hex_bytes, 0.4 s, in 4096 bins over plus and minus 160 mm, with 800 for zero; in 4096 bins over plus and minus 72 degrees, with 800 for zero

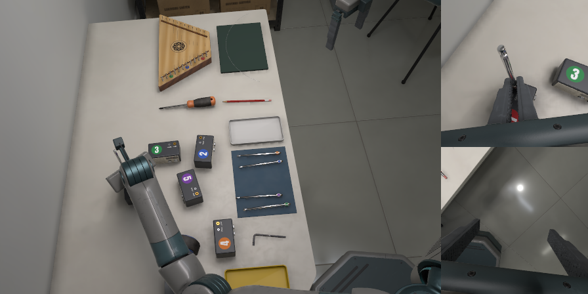R 362 913 945, 0 100 0, 77 0 64, 128. L -334 1052 540, -37 82 44, 77 0 64, 10. Camera 1126, -4 86 51, 100 4 0

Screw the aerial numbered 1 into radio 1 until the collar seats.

7FF8038008008008010008008037FA8208007CFD2B
